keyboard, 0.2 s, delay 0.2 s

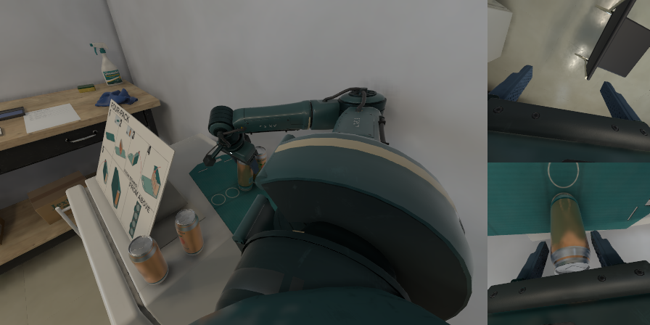R 8 406 511, 29 90 34, -76 0 66, 69. L -569 209 -409, 0 100 0, -45 0 -89, 110. Base. Head -63 38. Camera 505, 0 61 79, 100 0 0

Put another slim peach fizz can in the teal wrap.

R> a5 r33 s9 z11
